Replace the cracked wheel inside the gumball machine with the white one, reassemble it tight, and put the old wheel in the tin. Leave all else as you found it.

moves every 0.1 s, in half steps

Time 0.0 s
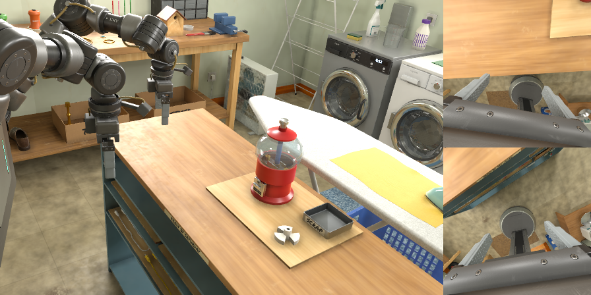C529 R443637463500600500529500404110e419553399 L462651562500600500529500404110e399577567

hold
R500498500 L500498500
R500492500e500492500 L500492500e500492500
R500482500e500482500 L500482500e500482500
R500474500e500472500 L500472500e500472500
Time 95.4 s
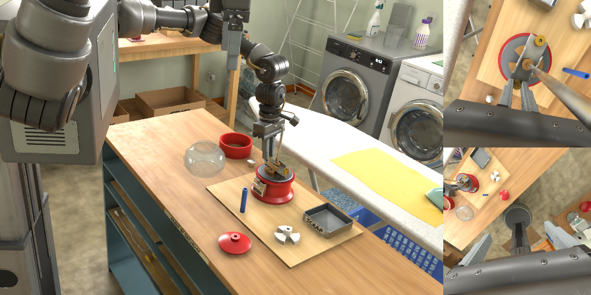C529 R507565453500600500508500400110e470481395 L551677553510599493440500420017e499581588

L498500501500404500510
L497500500498482501505
L499500498498564501500e501486502
L500498500500602500500
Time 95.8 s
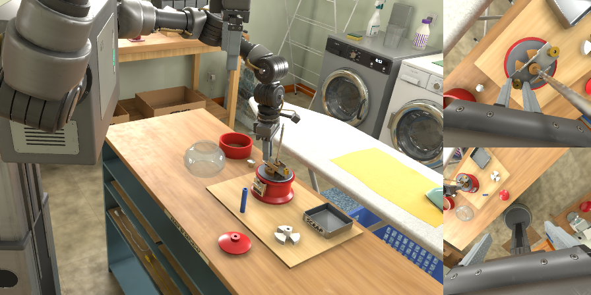C529 R507565453500600500508500400110e470481395 L551677553510599495454500411022e498581588

L500500500500608500500
L502500499500610500500e511476486
L502500499500610500500
L499498498500612500500
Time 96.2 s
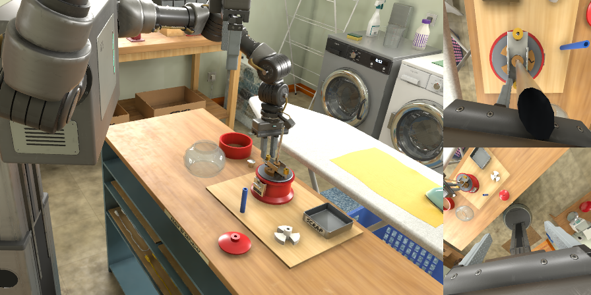C529 R507565453500600500508500400110e470481396 L551677553503599489404500473022e501577585

L499498498500596500491
L500500500500520500500
L500500500500438500500e490508516
L500500500500396500500
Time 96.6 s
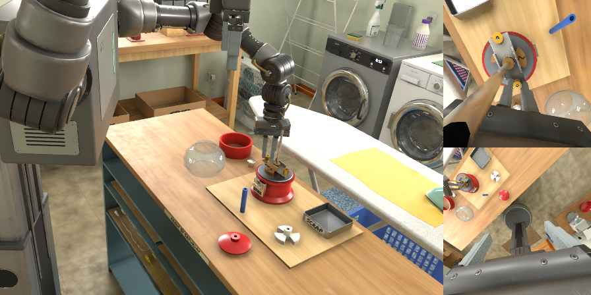C529 R507565452500600500508500400110e470481396 L551677553501599488400500490017e502576584

L500500500500388500500
L500500500500388500500
L500500500500390500500e489520512
L500500500500390500500
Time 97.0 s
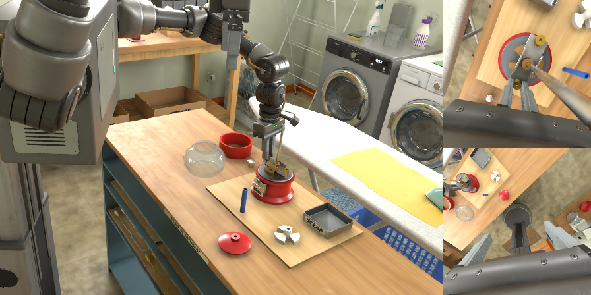C529 R507565453500600500508500400110e470481395 L551677553509599493439500420017e499581588

L500500500500396500500
L500500500499434498500
L500500500499476498500
hold
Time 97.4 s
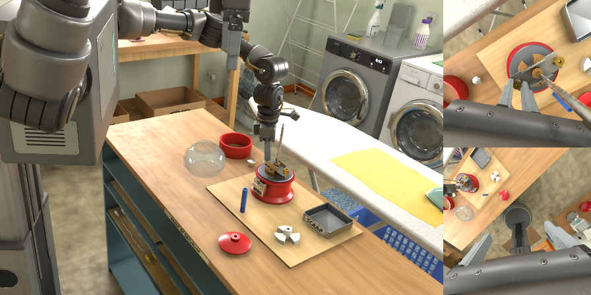C529 R507565453500600500508500400110e470481395 L551677553512599498485500401017e498584588

hold
L500500500500544500510e501486502
L500500500500590500504
L500500500500610500500
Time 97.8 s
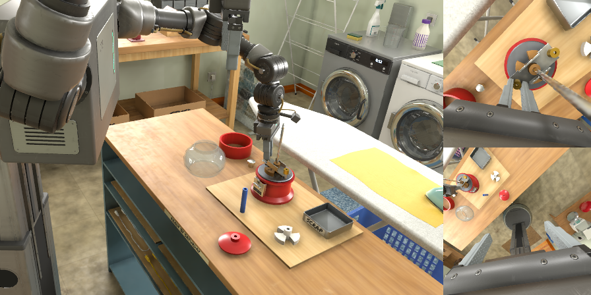C529 R507565453500600500508500400110e470481396 L551677553511599494454500411018e498581588

L500500500500610500500
L500500500500610500500e516476485
L499500498500612500500
L500498497500610500500
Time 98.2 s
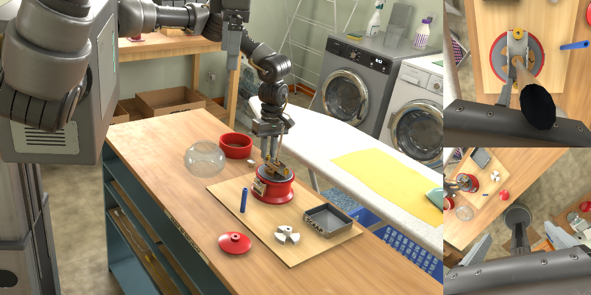C529 R507565453500600500508500400110e470481396 L551677553503599488404500473021e501577585

L500498500500596500491
L500500500502520499500
L500500500502438499500e487508519
L500500500500396500500
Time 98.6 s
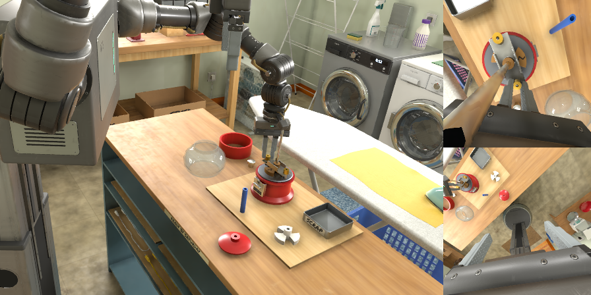C529 R507565452500600500508500400110e470481395 L551677553501599488401500490016e502576584

L498500501500390500500
L498500501500390500500
L498500501500388500500e489518512
L498500501500390500500
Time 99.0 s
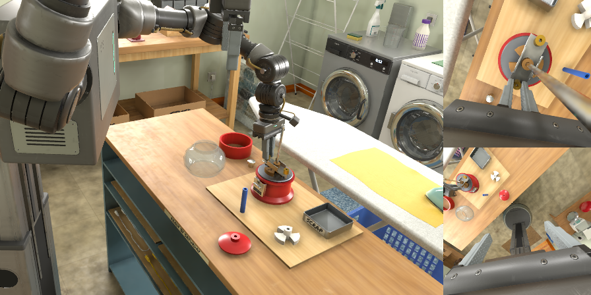C529 R507565453500600500508500400110e470481395 L551677553510599493439501420016e499581588

L498500501498404501510
L499500498498480501505
L499500498500562500500
L500500500500602500500e506478498
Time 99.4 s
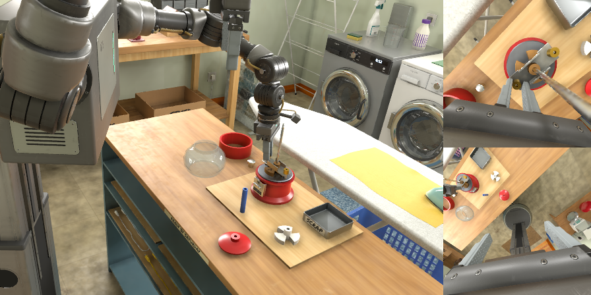C529 R507565453500600500508500400110e470481395 L551677553511599495454500411021e498582588

L500500500500610500500
L502498499500612500500
L499498498500610500500e519476479
L500500500500610500500
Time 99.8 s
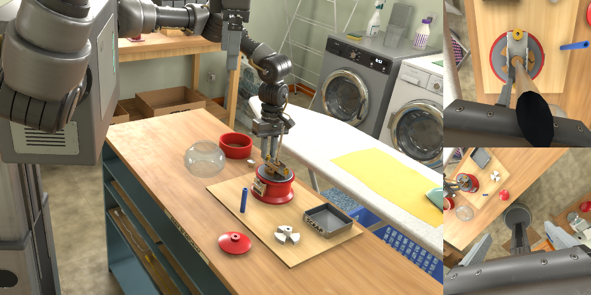C529 R507565453500600500508500400110e470481396 L551677553503599489404500473021e501577585

L500500500500596500491
L499500498500520500500
L500498500500438500500
L500498500500398500500e480518526
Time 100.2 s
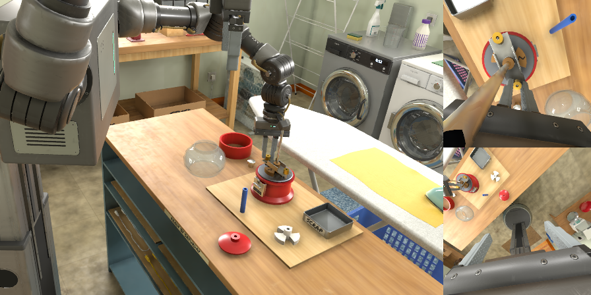C529 R508565452500600500508500400110e470481396 L551677553501599489401500490016e502577584

L498498501499390498500
L498498501500390500500
L500500500498388501500e490516510
L500500500498388501500
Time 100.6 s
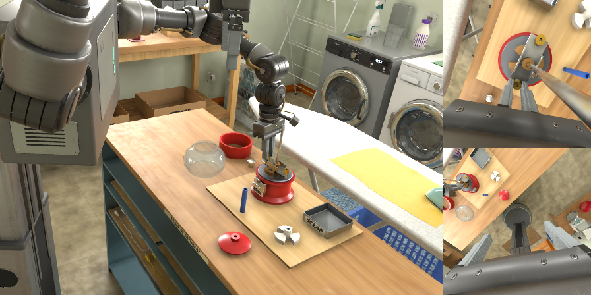C529 R507565453500600500508500400110e469481395 L551677553510599493440500420016e499581588

L500500500500404500510
L500500500500480500505
L500500500500562500500
L499500498498604501500e502478499
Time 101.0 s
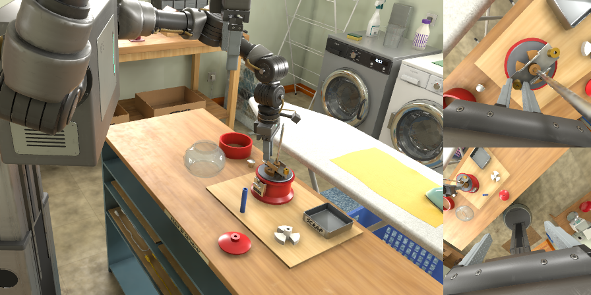C529 R507565453500600500508500400110e469481395 L551677553511599495455501411021e498582588

L499500498498612501500
L500498500500610500500
L499500498500610500500
L502498499499612498500e523474474
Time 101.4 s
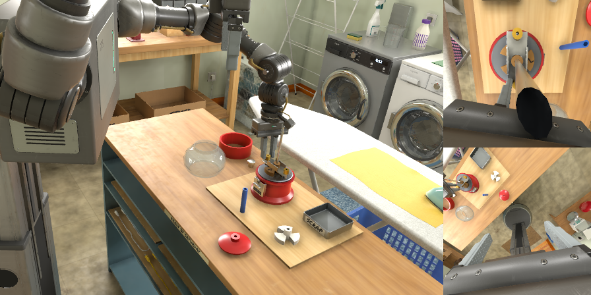C529 R507565453500600500508500400110e470481396 L551677553503599489404500473021e501578585

L500500500500596500491
L500498500500520500500
L499500498500436500500
L500500500500396500500
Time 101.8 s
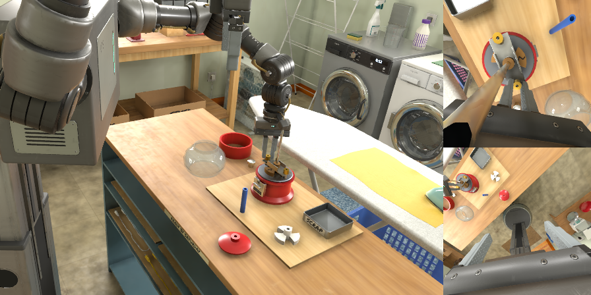C529 R507565452500600500508500400110e470481395 L551677553501599488401500489016e502577584

L498500501500390500500e479518525
L498500501500390500500
L498500501500388500500
L498500501500388500500
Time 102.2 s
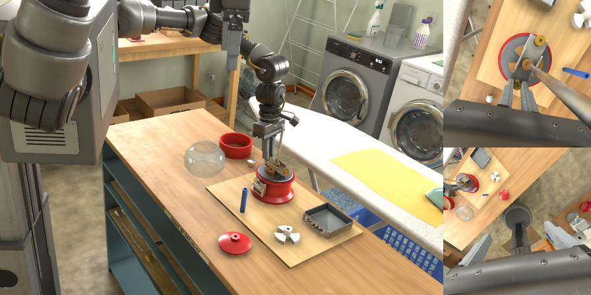C529 R507565453500600500508500400110e470481395 L551677553510599493439500420016e499581588

L497500500500404500510e499514498
L499500498500482500505
L499500498498562501500
L497500500498602501500
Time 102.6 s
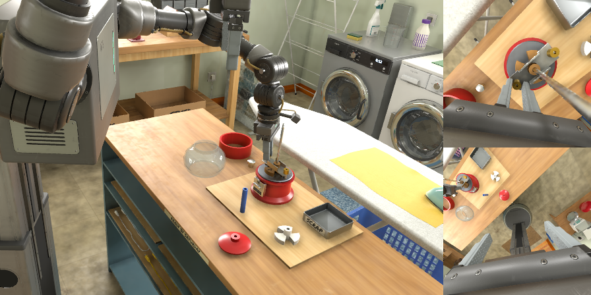C529 R507565453500600500508500400110e470481395 L551677553511599495455500411021e498582588

L500500500500612500500e509476492
L502500499500612500500
L502498499500612500500
L500498500500612500500
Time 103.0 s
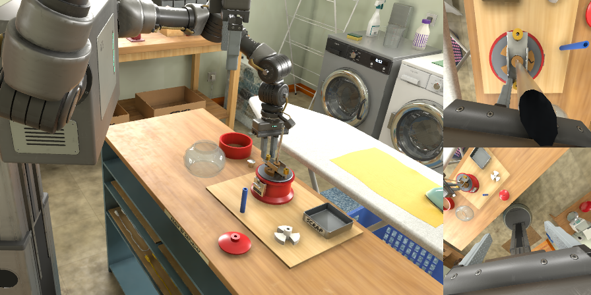C529 R507565453500600500508500400110e470481396 L551677553503599488404500473021e501578585

L498498501500596500491
L500500500500518500500e507492492
L500500500502436499500
L500500500502398499500
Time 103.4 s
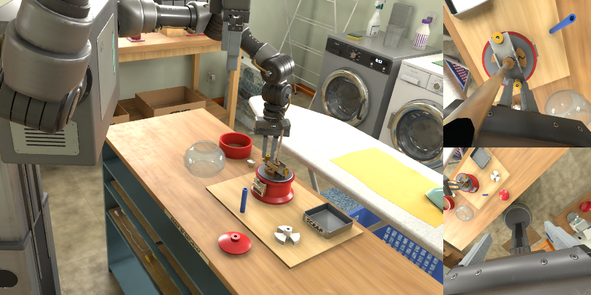C529 R507565452500600500508500400110e470481395 L551677553501599489401500489017e502576584

L500500500500390500500
L500500500499388498500e482520519
L500500500499390498500
L500500500498392501500
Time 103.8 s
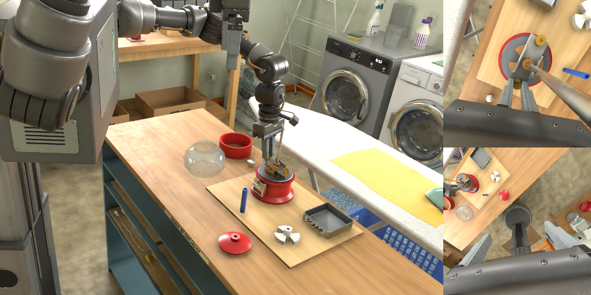C529 R507565453500600500508500400110e470480395 L551677553510599493440501420016e498581588

L500500500498398501500
L499500498500436500500
L499500498500476500500
hold
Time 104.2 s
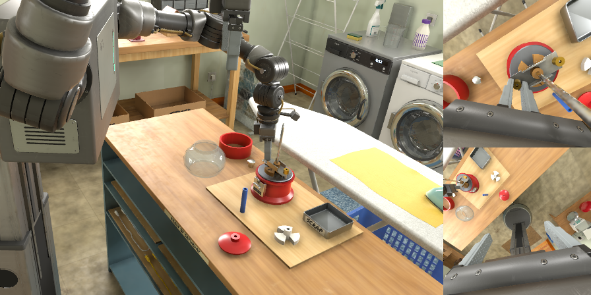C529 R507565453500600500508500400110e470480395 L551677553512599499485500401016e498584587

hold
hold
hold
L500500500500546500510e503484503
L500500500500590500505
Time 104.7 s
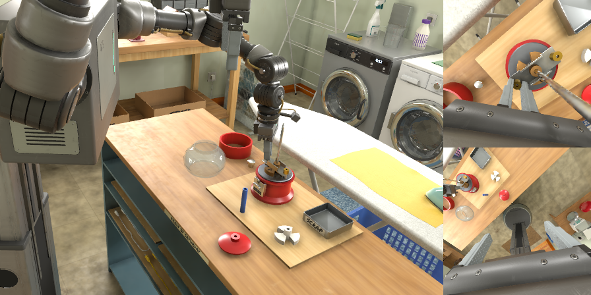C529 R507565453500600500508500400110e470481395 L551677553511599496463500407020e498583588

L500500500500608500500
L500500500500610500500
L500500500500612500500e516478485
L500500500500610500500
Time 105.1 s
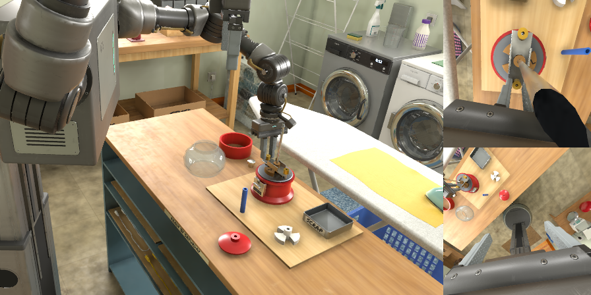C529 R507565453500600500508500400110e469481396 L551677553504599489407500463021e500579586

L502498499500610500500
L500500500500594500491
L502498499500520500500
L500498500500438500500e488506517
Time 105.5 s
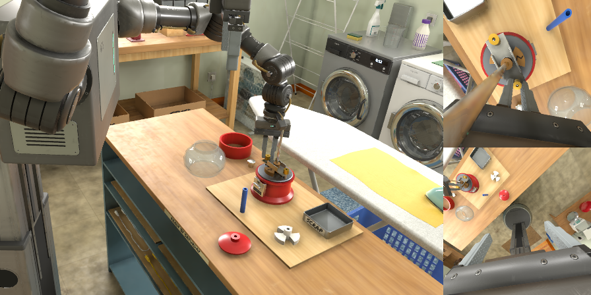C529 R507565452500600500508500400110e470481396 L551677553500599488400500499017e503576582

L500498500500398500500
L500500500500388500500
L500500500500388500500
L500500500500390500500e489518512
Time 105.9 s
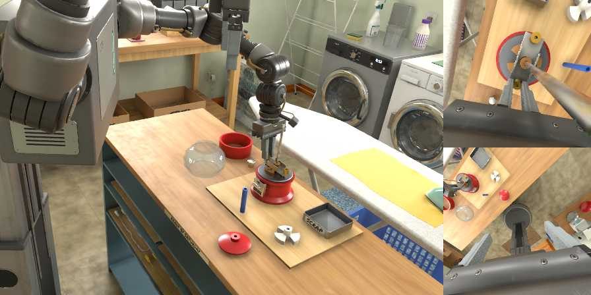C529 R507565453500600500508500400110e470481395 L551677553509599492432500427017e499581587

L500500500500390500500
L500500500500404500510
L500500500500482500504
L499500498500562500500
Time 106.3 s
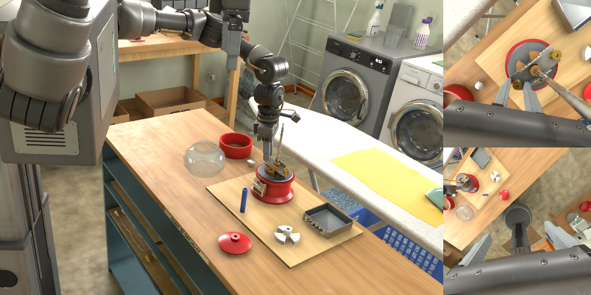C529 R507565453500600500508500400110e470481395 L551677553511599496463500407027e498583588

L500500500500602500500e506478498
L500500500500612500500
L500498500498610501500
L499500498498610501500
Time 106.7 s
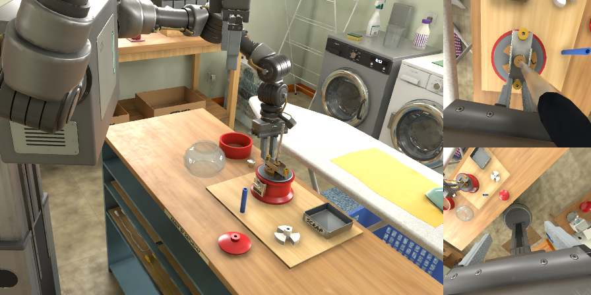C529 R507565453500600500508500400110e470481395 L551677553504599489407499463021e500579586

L500498497499610498500e523474474
L500500500500596500491
L500498500500520500500
L499500498500438500500
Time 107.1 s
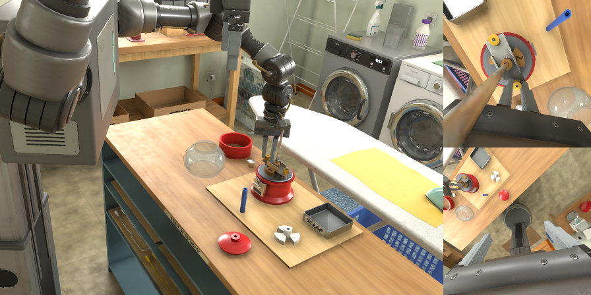C529 R507565452500600500508500400110e470481396 L551677553500599488400499499017e503576582

L500500500502398499500
L498500501500390500500e479516525
L498500501500390500500
L498500501500388500500
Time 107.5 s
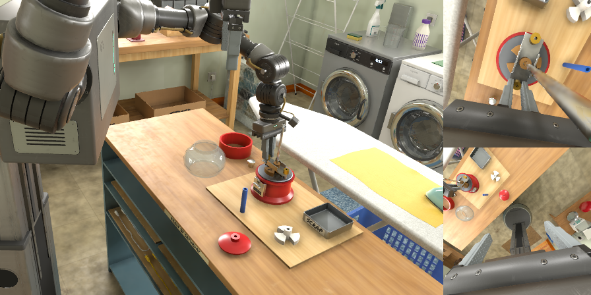C529 R507565453500600500508500400110e470481395 L551677553509599492432500427016e499580587

L498500501500390500500
L498500501500406500510
L499500498500480500505
L499500498498562501500e503484500
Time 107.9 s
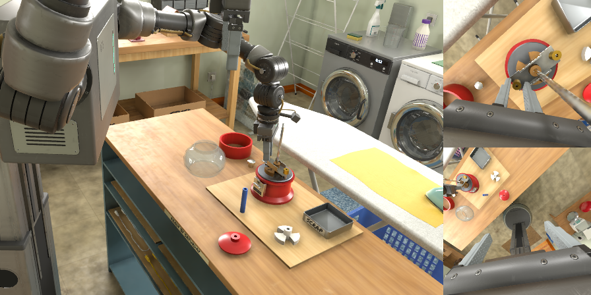C529 R507565453500600500508500400110e470481395 L551677553511599496463500407025e498584588

L500500500498602501500
L500498500500610500500
L500498500500610500500
L500500500500612500500e516474479
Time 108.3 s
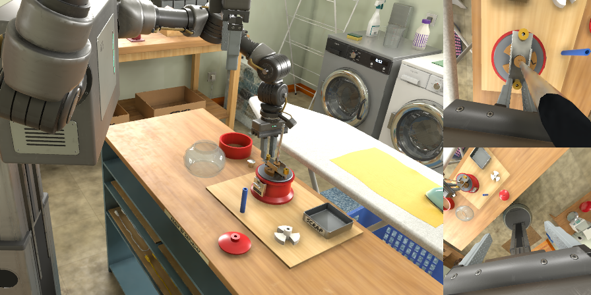C529 R507565453500600500508500400110e470481395 L551677553504599489407500463021e500580587

L500500500500612500500
L500498500500596500491
L500498497500520500500
L500500500500438500500
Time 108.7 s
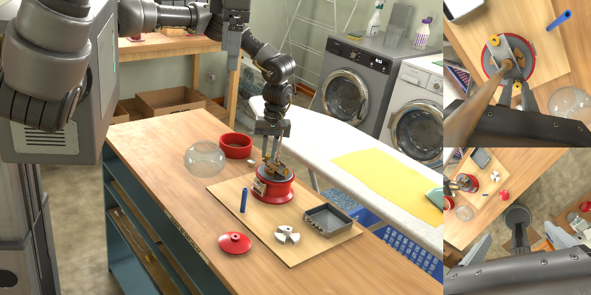C529 R507565452500600500508500400110e470481396 L551677553499599488400499499017e503576582

L498502501500398500500e479518528
L500502503500388500500
L498502501500388500500
L498502501500388500500
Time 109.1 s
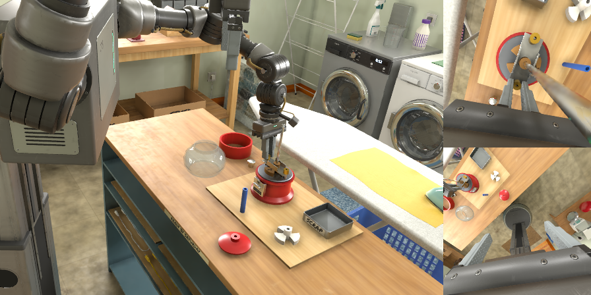C529 R507565453500600500508500400110e470481395 L551677553509599492432500427016e499581587

L498502501500388500500e494516505
L498502501500404500510
L497502500500482500505
L497502500498562501500
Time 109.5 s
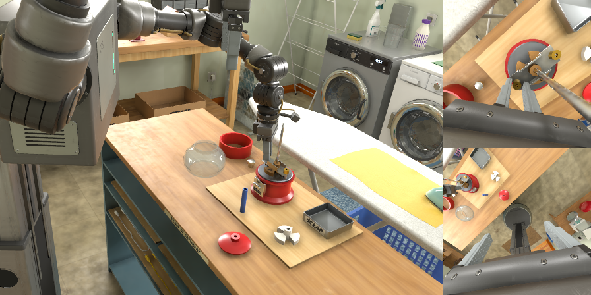C529 R507565452500600500508500400110e470481395 L551677553511599496462500407026e498583588

L500500500498602501500
L500498500500610500500
L502498499500610500500e513474484
L502498499500612500500
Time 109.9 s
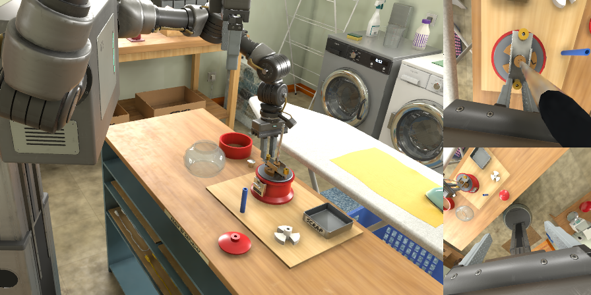C529 R507565453500600500508500400110e470481395 L551677553504599489407500463021e500579587

L502500499500612500500
L500500500500596500491
L500498500502520499500
L498500501502438499500e485506520
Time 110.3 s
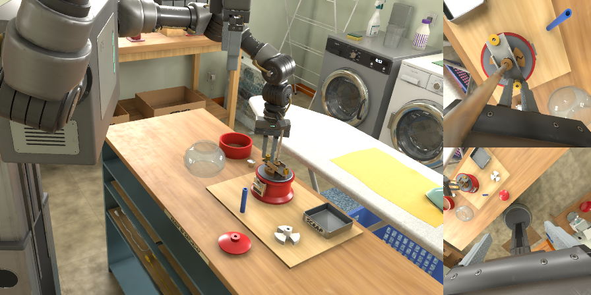C529 R507565452500600500508500400110e470481395 L551677553500599489400500500017e503577582

L500500500499396498500
L500500500500388500500
L500500500500388500500
L499500498500390500500e490516510
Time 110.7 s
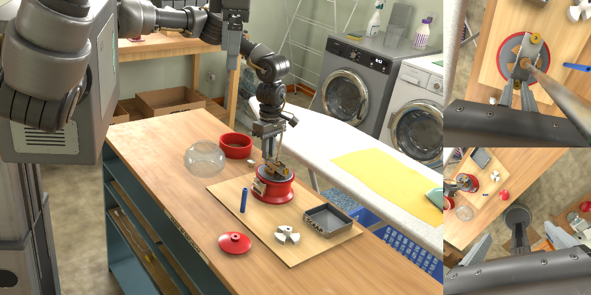C529 R507565453500600500508500400110e470481395 L551677553509599492432501427016e499581587

L499500498498390501500
L499500498498396501500
L499500498497434500500
L499500498499476498500
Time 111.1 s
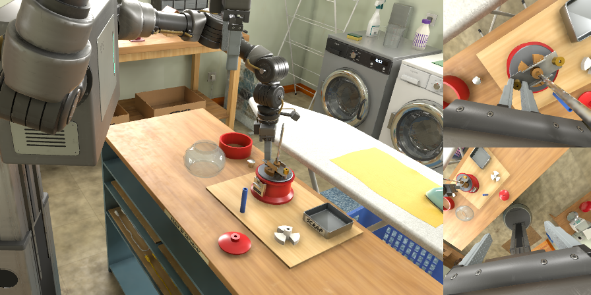C529 R507565453500600500508500400110e469481395 L551677553512599498485500401016e498584588

hold
hold
L499500498498546501510
L499500498501592502505
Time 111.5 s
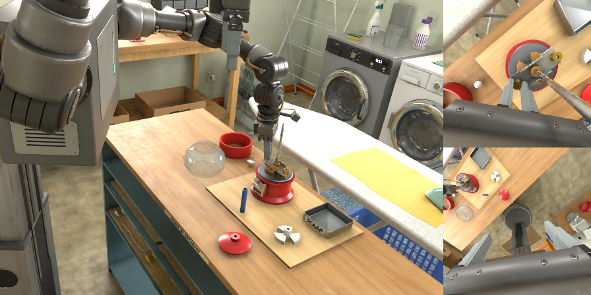C529 R507565453500600500508500400110e469481395 L551677553511599495464500407018e498584588

L499500498500610500500e506476498
L500500500500610500500
L501500502500610500500
L500500500500610500500
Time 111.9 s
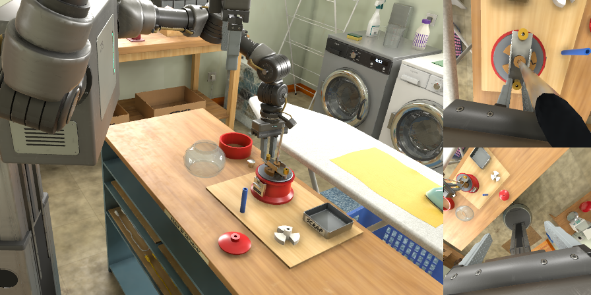C529 R507565453500600500508500400110e470481395 L551677553504599489407500463021e500580586

L502498499500610500500e523476471
L500498500500596500491
L500498500500522500500
L500498500500438500500
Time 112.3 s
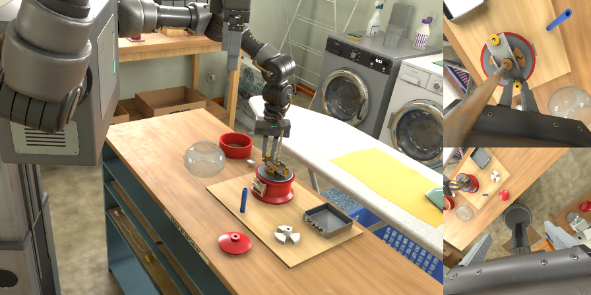C529 R508565452500600500508500400110e470481395 L551677553500599488400499499017e503576582

L500498500500398500500e480518526
L500498500500390500500
L500498500500388500500
L499498498500388500500
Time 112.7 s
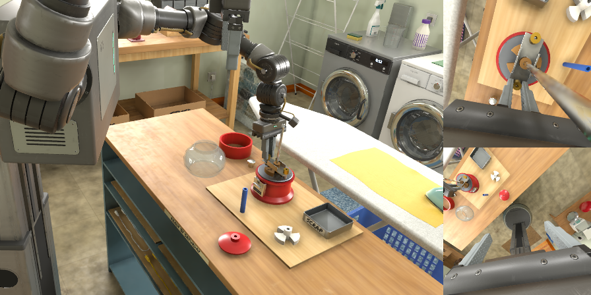C529 R507565453500600500508500400110e470481395 L551677553509599492432500427017e499581587

L499498498500388500500e494514505
L499498498500406500510
L499498498500482500504
L499500498498562501500
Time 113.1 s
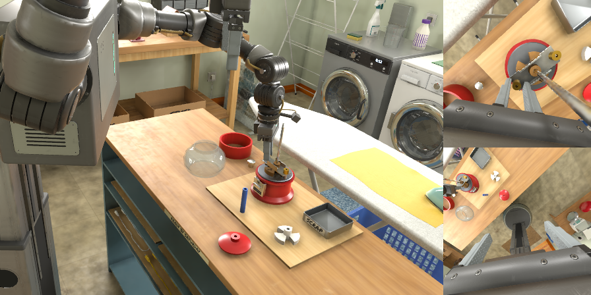C529 R507565453500600500508500400110e469481395 L551677553511599496463500407027e498583588

L497500500498602501500
L497500500500610500500e506478495
L500500500499610498500
L500500500500612500500
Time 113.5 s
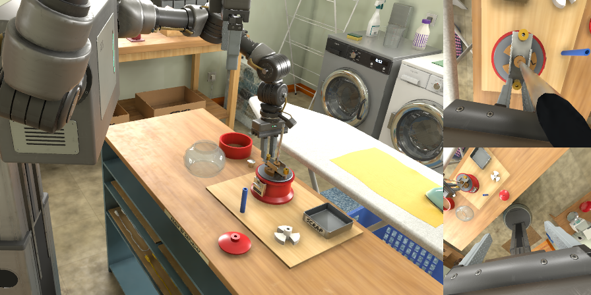C529 R507565453500600500508500400110e470481396 L551677553504599489407500463021e500580587

L500500500500612500500e521476472
L502498499500596500491
L500498500500520500500
L500498500500438500500
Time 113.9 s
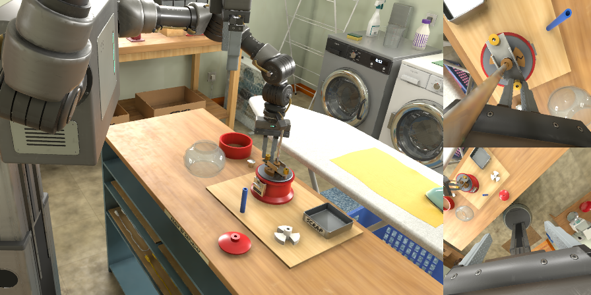C529 R508565452500600500508500400110e470481395 L551677553500599488400500500016e503576583

L500498500500396500500
L500498500500388500500e480518524
L499500498500390500500
L499500498500390500500
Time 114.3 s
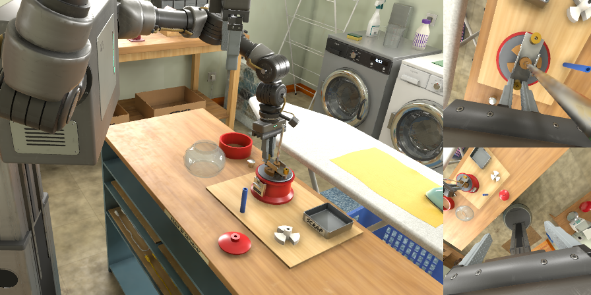C529 R507565453500600500508500400110e470481395 L551677553509599492432500427016e499581587

L499500498500390500500
L499500498500404500510e499512498
L499500498500480500505
L499500498500562500500
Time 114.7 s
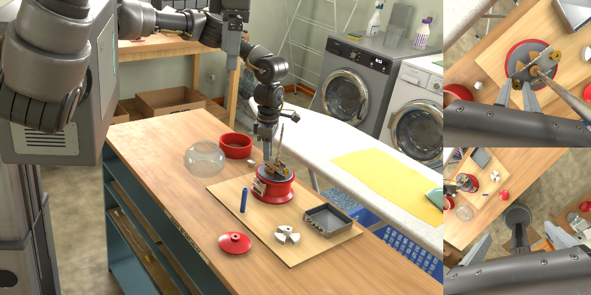C529 R507565453500600500508500400110e469481395 L551677553511599496463501407021e498584588

L500498500498602501500
L498500501498610501500
L500500500500612500500e516476485
L500500500500612500500
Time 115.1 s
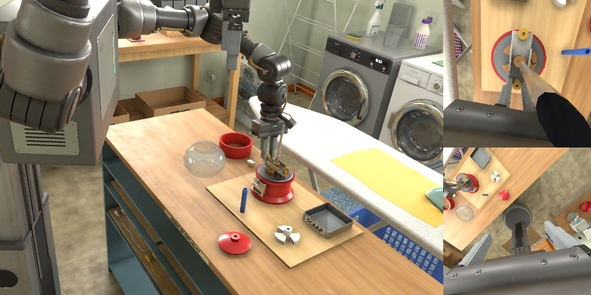C529 R507565453500600500508500400110e469481395 L551677553504599489407500463021e500580587

L502498499500610500500
L499500498500596500491
L499498498500520500500e503494495
L498500501500438500500
